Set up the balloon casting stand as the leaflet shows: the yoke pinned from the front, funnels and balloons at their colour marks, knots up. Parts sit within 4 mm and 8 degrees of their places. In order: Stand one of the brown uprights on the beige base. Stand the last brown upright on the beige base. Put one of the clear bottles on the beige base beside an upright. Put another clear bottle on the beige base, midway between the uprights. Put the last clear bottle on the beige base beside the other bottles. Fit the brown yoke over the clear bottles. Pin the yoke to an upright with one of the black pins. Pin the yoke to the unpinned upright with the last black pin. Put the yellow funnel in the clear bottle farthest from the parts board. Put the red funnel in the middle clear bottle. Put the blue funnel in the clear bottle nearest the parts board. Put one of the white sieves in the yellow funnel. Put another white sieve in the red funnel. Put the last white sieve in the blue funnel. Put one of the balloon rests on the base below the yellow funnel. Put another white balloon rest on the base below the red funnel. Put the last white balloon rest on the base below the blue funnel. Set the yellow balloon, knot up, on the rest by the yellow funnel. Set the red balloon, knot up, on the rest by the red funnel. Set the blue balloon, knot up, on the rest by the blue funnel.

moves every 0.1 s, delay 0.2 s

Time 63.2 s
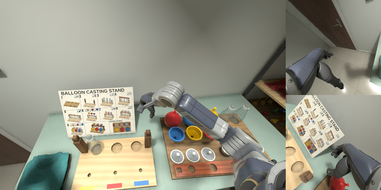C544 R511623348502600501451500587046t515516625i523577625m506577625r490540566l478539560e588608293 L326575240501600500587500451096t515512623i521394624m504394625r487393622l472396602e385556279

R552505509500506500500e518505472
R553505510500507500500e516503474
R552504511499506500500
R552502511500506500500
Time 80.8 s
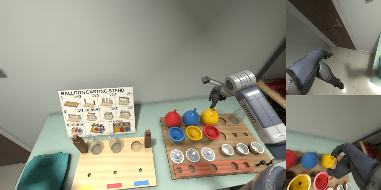C544 R596623362496600493544508590046t515517624i524577625m506577625r490541566l479539560e610600272 L326575240500600500587500451096t515512623i521394624m504394625r487393622l472396602e385556279

R553504509503510498500e504495498
R552506509503509498500e503495500
R552507509502509498500e502495503
R552508509502509498500e502493507
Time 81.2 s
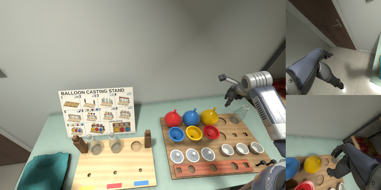C544 R620625366498600497557503582046t515517624i524577625m506577625r490541566l479539560e612598271 L326575240500600500587500451096t515512623i521394624m504394625r487393622l472396602e385556279

R551509510502508499500e501491509
R550510510502508499500e500490513
R545510509501507499500e499489515
R537509507501505499500e499490515
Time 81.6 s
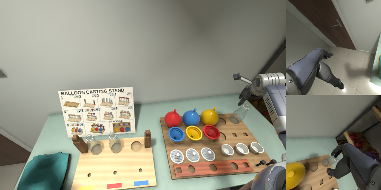C544 R642629371499600499567501574046t515517624i524577625m506577625r490541566l479539560e612594275 L326575240500600500587500451096t515512623i521394624m504394625r487393622l472396602e385556279

R527507505501504499500
R519506504501503499500
R511506502
R505506501
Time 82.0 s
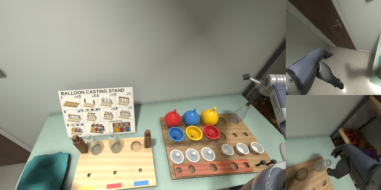C544 R656633373500600500572500570046t515517624i524577625m506577625r490541566l479539560e611590280 L326575240500600500587500451096t515512623i521394624m504394625r487393622l472396602e385556279

R502505500
R500504499500501500500
R500503499
hold
